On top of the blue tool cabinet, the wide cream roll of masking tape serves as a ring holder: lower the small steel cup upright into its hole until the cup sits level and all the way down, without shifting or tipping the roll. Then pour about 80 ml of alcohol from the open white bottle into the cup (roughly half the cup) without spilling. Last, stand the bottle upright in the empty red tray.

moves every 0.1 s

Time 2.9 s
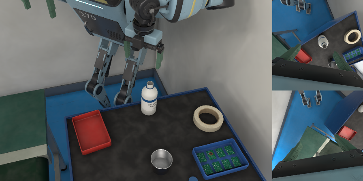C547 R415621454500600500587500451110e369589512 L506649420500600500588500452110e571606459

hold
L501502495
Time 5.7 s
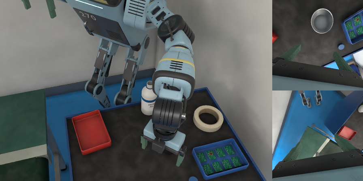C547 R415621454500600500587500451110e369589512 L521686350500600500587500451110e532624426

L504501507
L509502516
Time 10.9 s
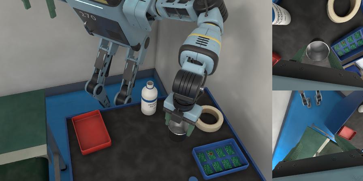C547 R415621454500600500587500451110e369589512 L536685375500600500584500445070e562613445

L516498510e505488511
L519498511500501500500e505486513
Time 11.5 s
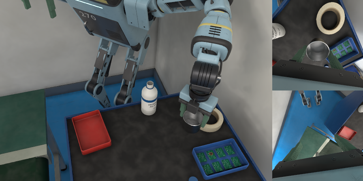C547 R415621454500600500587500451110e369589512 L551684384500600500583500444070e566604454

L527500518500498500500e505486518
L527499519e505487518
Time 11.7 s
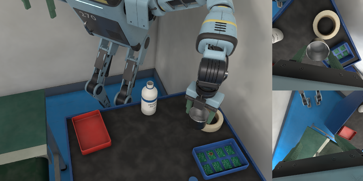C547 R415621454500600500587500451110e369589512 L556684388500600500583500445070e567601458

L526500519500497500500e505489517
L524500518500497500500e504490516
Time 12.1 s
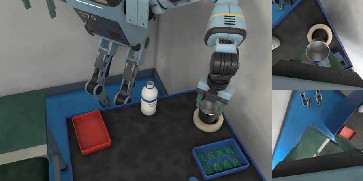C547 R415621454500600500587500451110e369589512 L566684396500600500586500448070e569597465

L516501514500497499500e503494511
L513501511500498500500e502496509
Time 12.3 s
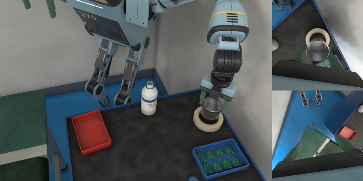C547 R415621454500600500587500451110e369589512 L570685399500600500587500450070e570596468

L509501509e501497506
L505500505500499500500
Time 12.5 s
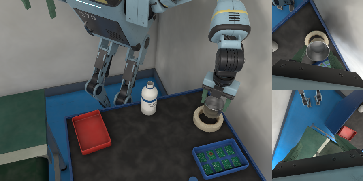C547 R415621454500600500587500451110e369589512 L571685401500600500587500451070e570595469

hold
hold
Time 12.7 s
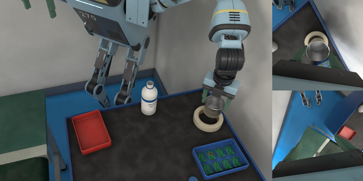C547 R415621454500600500587500451110e369589512 L571685401500600500587500451070e570595470

L499501499
L498507500
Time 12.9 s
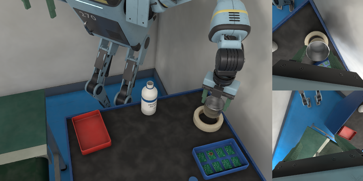C547 R415621454500600500587500451110e369589512 L571685401500600500587500451070e570595469

L497514502
L498518502
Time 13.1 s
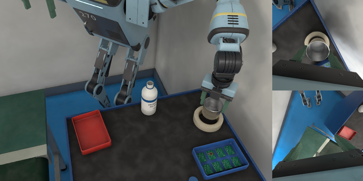C547 R415621454500600500587500451110e369589512 L571689401500600500587500451070e570596469

L499519501
L500518501
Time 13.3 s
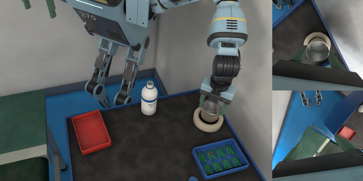C547 R415621454500600500587500451110e369589512 L570693401500600500587500451070e571597468

L500515501
L500512500
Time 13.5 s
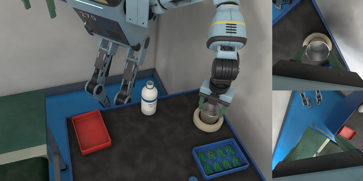C547 R415621454500600500587500451110e369589512 L570696402500600500587500451070e572599467

L500509500
hold
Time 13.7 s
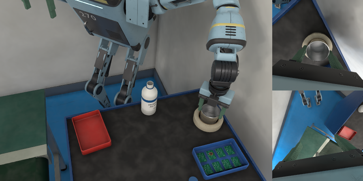C547 R415621454500600500587500451110e369589512 L570698401500600500587500451070e572600466

L500501500
hold
hold
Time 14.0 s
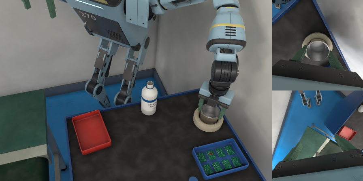C547 R415621454500600500587500451110e369589512 L570698401500600500587500451070e572600466

L500502500
L500503500
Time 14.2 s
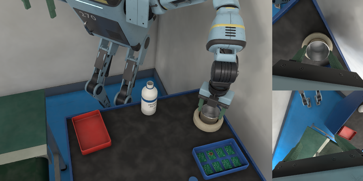C547 R415621454500600500587500451110e369589512 L570698401500600500587500451070e572600466

hold
L500503500500500500526
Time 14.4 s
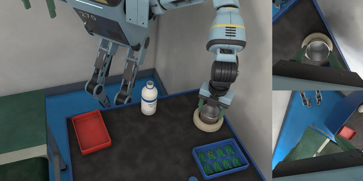C547 R415621455500600500587500451110e369589512 L570698401500600500587500451070e572601466

hold
hold
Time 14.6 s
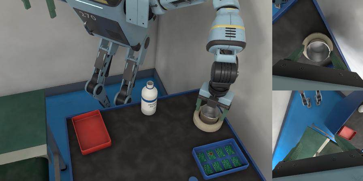C547 R415621454500600500587500451110e369589512 L570699401500600500587500451094e572601465

L500500500
L500498500
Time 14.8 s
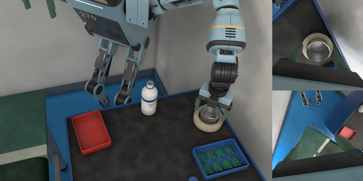C547 R415621454500600500587500451110e369589512 L570699401500600500587500451096e572601465

L500491500e496493502
L500482500500500500514
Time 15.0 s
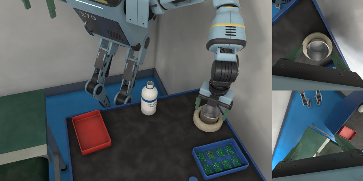C547 R415621454500600500587500451110e369589512 L570697401500600500587500451096e572600466

L499474500
L499471500
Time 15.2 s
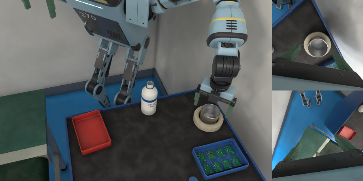C547 R415621454500600500587500451110e369589512 L570691401500600500587500451110e571597467

L500475500
L500483500
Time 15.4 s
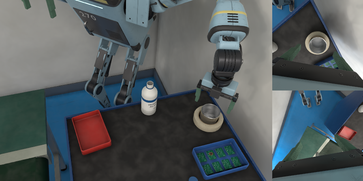C547 R415621455500600500587500451110e369589512 L570686401500600500587500451110e570595469

L500492500
hold
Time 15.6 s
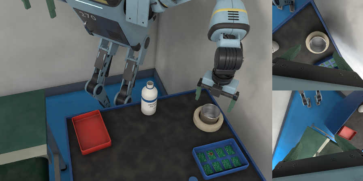C547 R415621454500600500587500451110e369589512 L570684401500600500587500451110e570595470

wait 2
L500500499
L500501498499501499500
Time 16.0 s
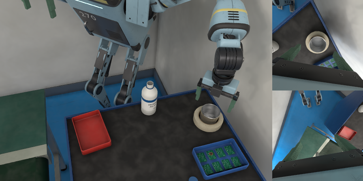C547 R415621454500600500587500451110e369589512 L570684401500600500587500451110e570595470

L501502496498501497500
L502503493496502496500
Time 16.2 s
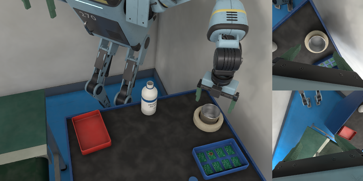C547 R415621454500600500587500451110e369589512 L571685400503600498587497450110e570594470

L502503490495502495500e500501499
L502503488494503495500e501502499
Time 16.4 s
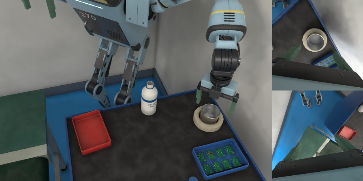C547 R415621454500600500587500451110e369589512 L571686398506600494585491449110e570595469

L501504486492504494500e501502499
L499503483491505494500e501502498
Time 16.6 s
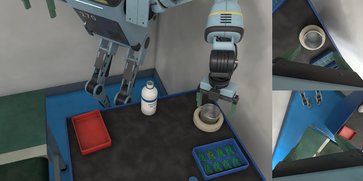C547 R415621454500600500587500451110e369589512 L571687395511599487583484447110e570595469

L497502479489506494500e501503497
L494502477488507494500e500503497
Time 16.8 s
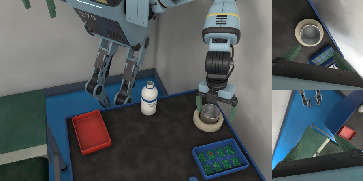C547 R415621454500600500587500451110e369589512 L571687390514597479580476445110e570596468

L489501476486509495500e500503497
L484498473485511496500e501503497
